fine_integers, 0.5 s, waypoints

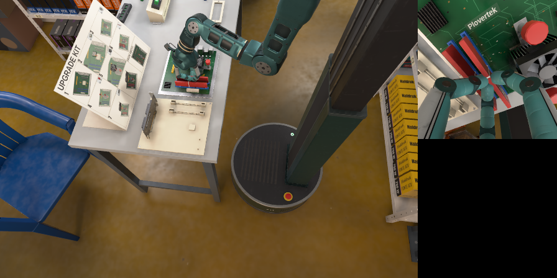R 428 -65 48, -7 3 -100, -85 -52 4, 3, tips 0 -7 149, 12 7 152, -6 4 149. Base. Camera 158 593 968, 15 -39 -91, -98 -18 -9
42783,-6489,4799,27272,-15395,-1128,289,0,-749,14921,1247,720,15196,-635,367,14948,0,0,0

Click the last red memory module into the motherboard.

42838,-6531,4609,27273,-15398,-1111,143,0,-1207,15123,953,524,15098,-936,567,15048,-5,-2,3
